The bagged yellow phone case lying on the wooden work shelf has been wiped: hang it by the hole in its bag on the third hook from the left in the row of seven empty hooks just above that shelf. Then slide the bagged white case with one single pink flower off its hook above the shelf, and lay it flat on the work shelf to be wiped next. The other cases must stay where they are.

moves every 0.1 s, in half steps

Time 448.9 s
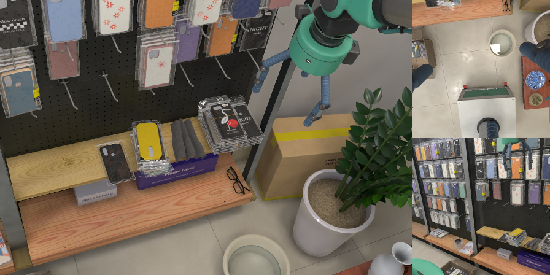C551 R572691432495599514552491585128e617565312

hold
R500500500501486498500
R500500500503462495500
R500500498504434491500
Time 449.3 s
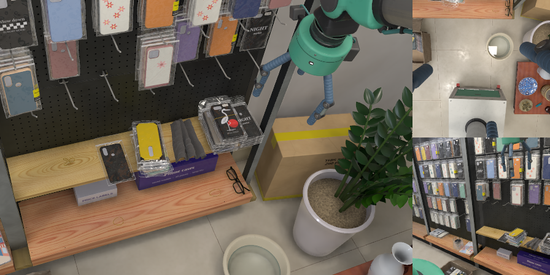C551 R572691432495599515535488593128e617565312

R500498500505414486500
R500498500505402486500
R500500500505398486500
R500500500505398486500
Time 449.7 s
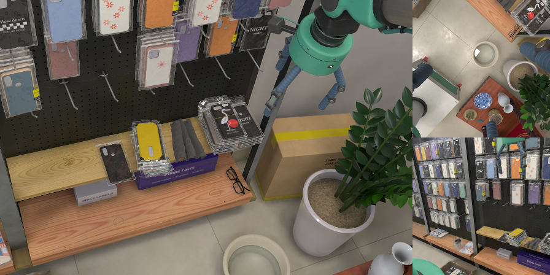C551 R572691432494599514464485592128e617565312

R500500500507400486500
R500500500507400486500
R500498498506400484500
R500500500504398484500
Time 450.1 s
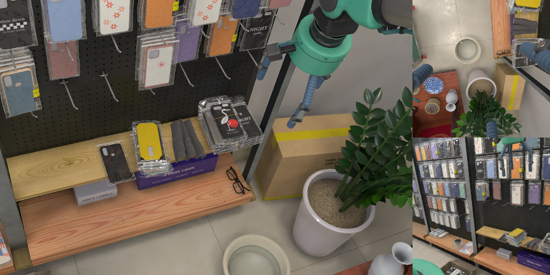C551 R572691432495599515410489542128e617565312

R502500500505400486500
R502500500505400486500
R500498500507400486500
R498498500507400486500
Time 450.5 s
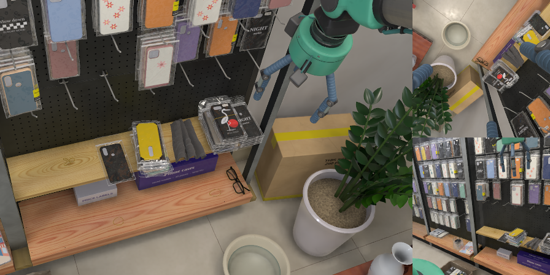C551 R572691432495599515405499469128e617565312

R500500500504398484500
R500500500504400484500
R500500500505400486500
R500498500507400486500
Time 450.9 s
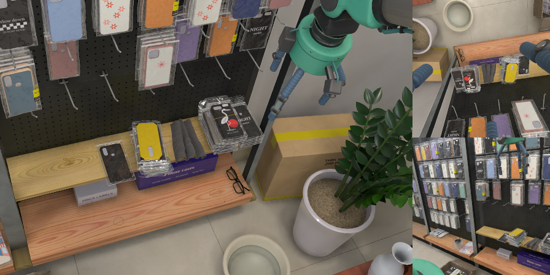C551 R572691432494599514452510413128e617565312

R500498500507398486500
R500500500505400486500
R502500500505412486500
R500500500505428488500
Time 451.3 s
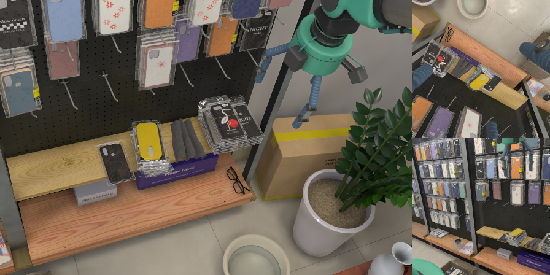C551 R572691432495599514520515403128e617565312

R495506503506454492500
R486516510509478494500
R474536519514486490500
R461550526522484488500
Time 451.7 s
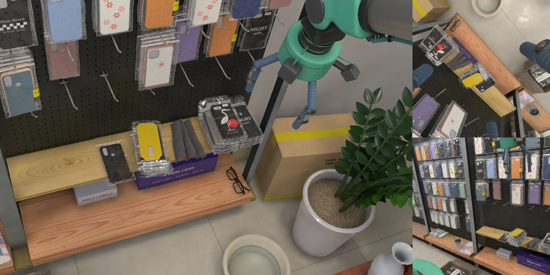C551 R568696435498598521539520410128e615566314

R451562533528482487500
R449564536531480484500
R448566538531480482500
R447566536531480482500
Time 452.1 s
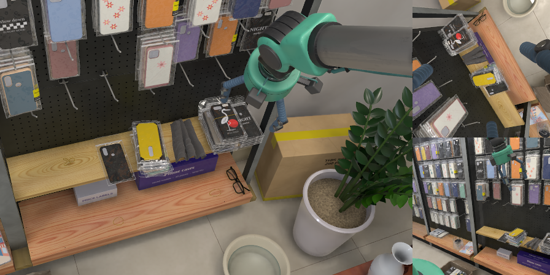C551 R558710443506591541555531422128e607571319

R445566537530480480500
R445566537530482478500
R445566537530482478500
R445566537530482478500
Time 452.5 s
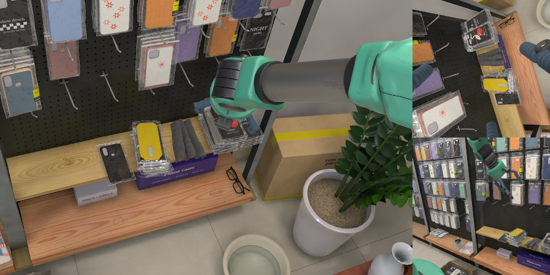C551 R547724451514580559570534438128e596581327

R445564537529484476500
R445564537529484474500
R447564536529484474500
R447564536529484476500
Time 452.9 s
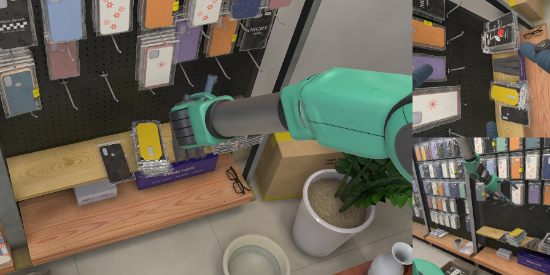C551 R536738459520564574583529452128e581597335

R445564537529484476500
R447562536529484474500
R447562536529486474500
R449560534527486475500
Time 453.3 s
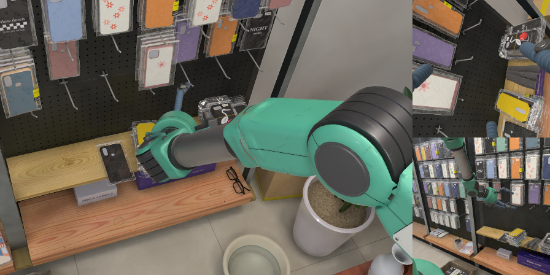C551 R524751466523545586592519466128e567617343

R457550527524486480500
R472534519517490487500
R485516508511494493500
R493506504
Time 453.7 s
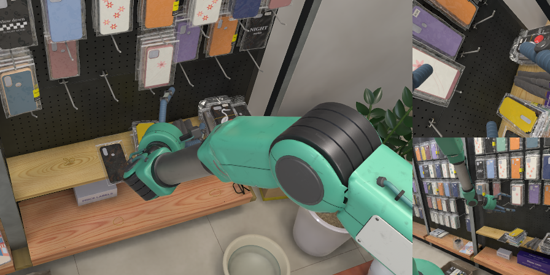C551 R519758470522534591595513473128e559631348

hold
hold
R491510506497500497460
R481522513496500493460
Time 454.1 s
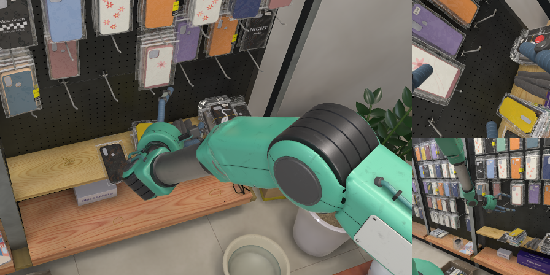C551 R518759471522535591596511473128e558631348

R463546524492500485460
R451560533490502478500
R443568537488502476500
R445568537488500476460
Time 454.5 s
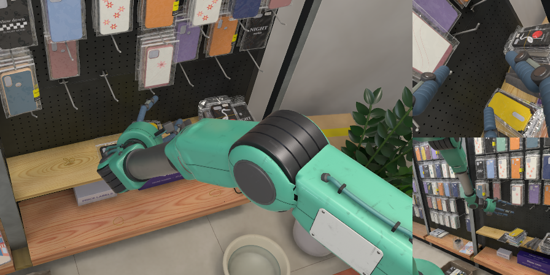C551 R508772478529538588595494471088e548644355

R447562534488498478460
R446562532489498480460
R448558532487500481460
R451558533487500481460
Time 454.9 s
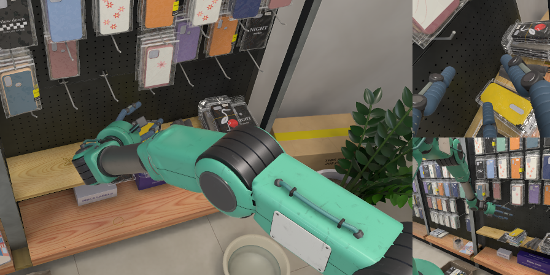C551 R497785485536541584593476472062e538662362

R453558533489498482468
R454556530489498482500
R455550528490498484500
R457548527490498484500
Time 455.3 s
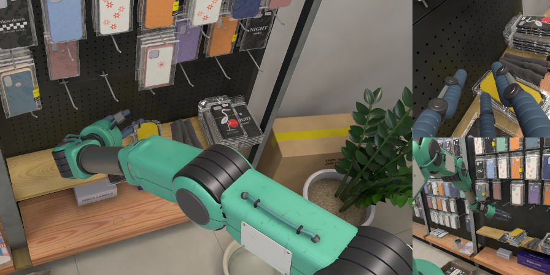C551 R487797491542543580589462474042e531682366

R467540523491498488500
R475530517494498491500
R486514510497498495500
hold
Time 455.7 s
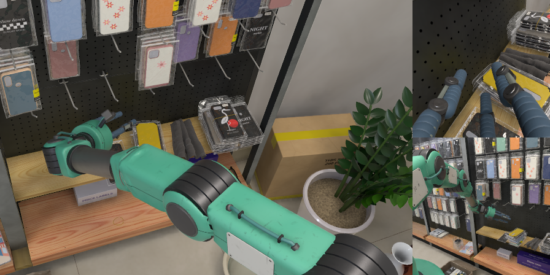C551 R482802495544544578586455477042e528696368

hold
hold
R505514505502498500500
R511532512504496499500
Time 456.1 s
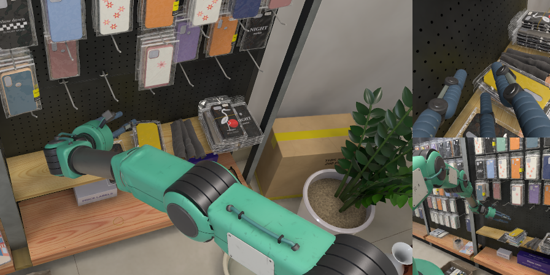C551 R483804495543543579586455477042e529696368

R523554525504496499500
R535556539504496499500
R549546556504496499500
R558524566504496499500
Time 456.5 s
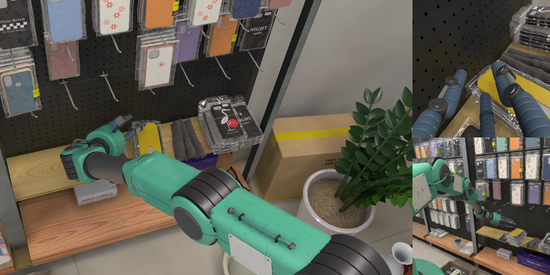C551 R492814505542541581586455478042e533707372

R561506569
R557504562500498500500
R541508541
R522516521
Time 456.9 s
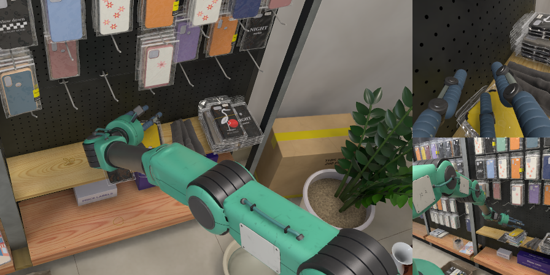C551 R502816516542541581586455479042e540709379

R505518503
R500516494
R499510482
R505504470
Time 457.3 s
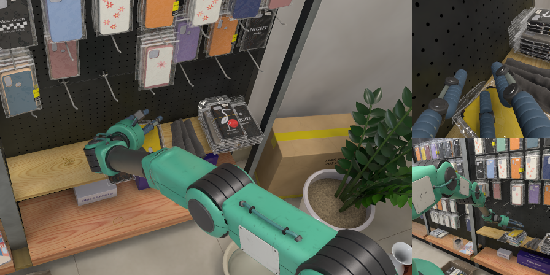C551 R503819513541541582586455479041e540712378

R509500461
R510498456
R511500452
R511500452
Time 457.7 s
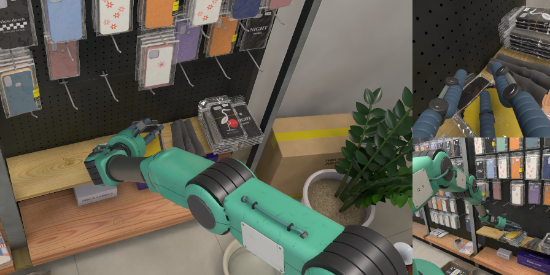C551 R504819504541540582587455479042e539703376

R510500458
R508498467
R503486481
R499474488500502500509
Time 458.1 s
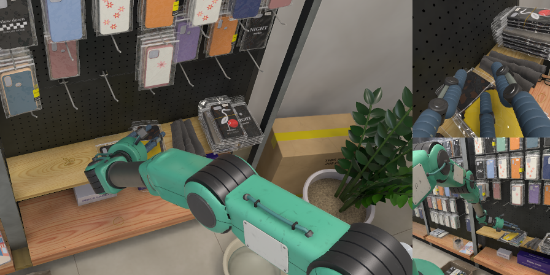C551 R505818498541540582587455479042e538697373

R494472477498508500500
R490480453498516500500
R483488426498524500500
R477494403498530500500
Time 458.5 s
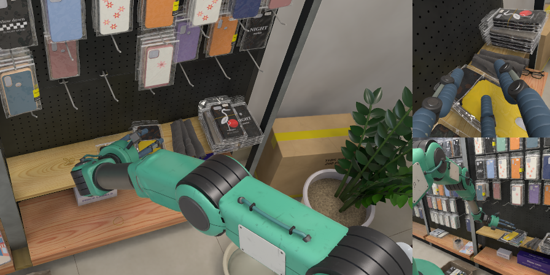C551 R503814486550542576584455469051e533693370

R476496390498534500500
R475498387497534503500
R476496390497534503500
R478498396498534500500
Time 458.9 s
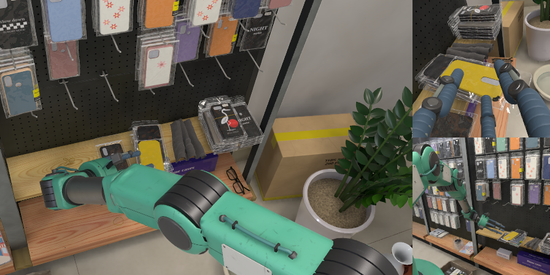C551 R497813463566544561575456451051e525694361

R481510416498532500500
R487522439498530500500
R496534468498526499500
R500542485500522498500
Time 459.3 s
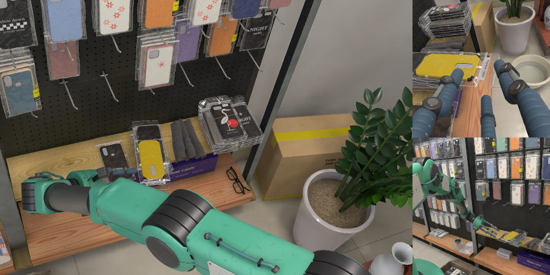C551 R495818452577544547564455437051e520705358

R500542494500520498500
R501538498500518500500
R502534500500514500500
R502520500502508500500e514576497
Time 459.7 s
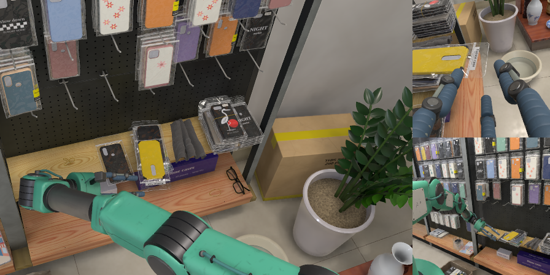C551 R495826451582544537556455430051e522726359

Re509540494
R500498500
hold
R502502500
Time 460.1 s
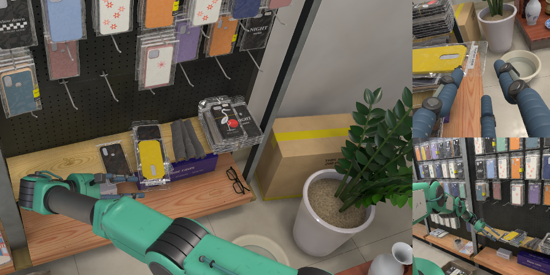C551 R495826451582544537555455430051e523731358

R507500511
R514500521
R520500530
R523500535
